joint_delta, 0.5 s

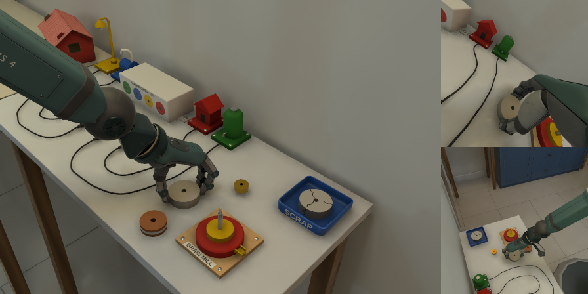R joints -11 25 113 5 0, 602 118 17, 0 0 -100, 98 19 0, 51, tips 15 13 124, 24 79 125, 6 80 125. Torso joints 491. Base. Camera 510 -467 577, 21 76 -61, 97 -25 2

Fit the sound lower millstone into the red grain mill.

R504450484565498483t502533492i499483497m500483496 B500500500
